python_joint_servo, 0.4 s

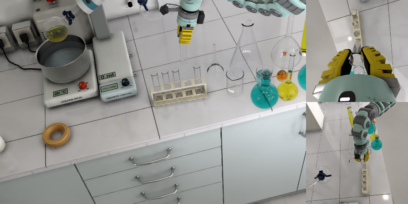R joints 69 13 19 16 39 -31 -34, 270 -455 306, 17 -20 -96, -77 -64 0, 18. Torso joints 1001. Camera 1200 199 1214, -50 -47 -73, -55 82 -15
arm.servo_j([1.210, 0.221, 0.330, 0.279, 0.682, -0.544, -0.593])
arm.gripper.move(0.018)
torso.move(1.001)

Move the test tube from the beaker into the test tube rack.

arm.servo_j([1.202, 0.221, 0.342, 0.282, 0.701, -0.549, -0.585])
arm.gripper.move(0.004)
torso.move(0.956)
